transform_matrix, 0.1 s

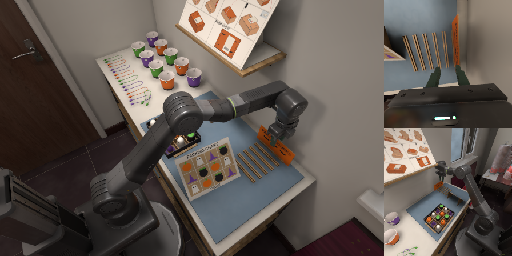R 735 -189 152, 7 0 -100, 100 -2 7, 37. Base. Camera 184 -447 883, 31 55 -78, 84 -54 -4
matrix: 0.021 0.997 0.070 0.735 1.000 -0.021 0.003 -0.189 0.004 0.070 -0.998 0.152; gripper: 0.037
base: 0.000 0.000 0.000

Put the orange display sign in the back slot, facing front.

matrix: 0.003 0.997 0.078 0.760 1.000 -0.004 0.004 -0.185 0.004 0.078 -0.997 0.144
